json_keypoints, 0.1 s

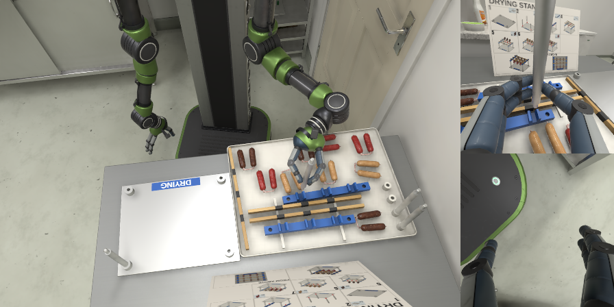R 146 -272 412, 14 -10 -99, 81 -57 17, 126, tips 0 -75 146, 12 74 147, -12 74 147. L 506 368 911, 96 -2 -26, -2 -100 0, 10, tips 0 14 145, 12 -13 146, -12 -13 147. Base. Camera 959 277 1820, -49 -13 -87, -15 99 -6
{"right": {"points": [129.2, -260.6, 530.7, 87.1, -230.8, 400.1, 204.9, -313.6, 424.9], "thumb": [0.0, -74.9, 145.6], "index": [11.5, 73.7, 146.7], "middle": [-11.5, 73.7, 146.7]}, "left": {"points": [390.5, 370.4, 942.9, 506.0, 353.2, 911.4, 506.5, 383.3, 911.4], "thumb": [0.0, 14.0, 144.8], "index": [11.5, -13.0, 146.2], "middle": [-11.5, -13.3, 146.8]}, "base": [0.0, 0.0, 0.000]}

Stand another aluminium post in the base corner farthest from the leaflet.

{"right": {"points": [129.2, -260.6, 530.9, 87.3, -230.6, 400.2, 205.0, -313.4, 425.0], "thumb": [0.0, -74.8, 145.6], "index": [11.5, 73.6, 146.8], "middle": [-11.5, 73.6, 146.8]}, "left": {"points": [401.1, 315.1, 941.1, 512.4, 281.3, 909.9, 516.5, 300.9, 909.7], "thumb": [0.0, 2.1, 139.6], "index": [11.5, -3.6, 142.5], "middle": [-11.5, -2.1, 142.5]}, "base": [0.0, -0.1, 0.000]}
